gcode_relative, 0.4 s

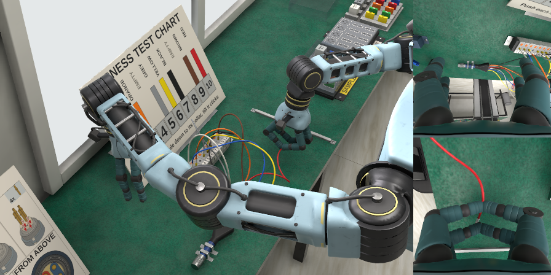R 383 -162 47, 3 19 -98, 100 0 3, 0, tips 19 -4 110, 19 6 110, -19 3 106, -19 -5 108. L 560 182 172, -31 -14 -94, 21 -97 8, 112, tips 19 66 131, 19 -66 131, -19 -66 131, -19 66 131. Base. Camera 16 854 1121, 36 -61 -70, -85 -52 1

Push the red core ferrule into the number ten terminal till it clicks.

T1 G91 G1 X8.4 Y-3.0 Z-16.7 A-4.9 B0.8 C4.0 S0.0
T2 G91 G1 X-0.3 Y-0.3 Z0.2
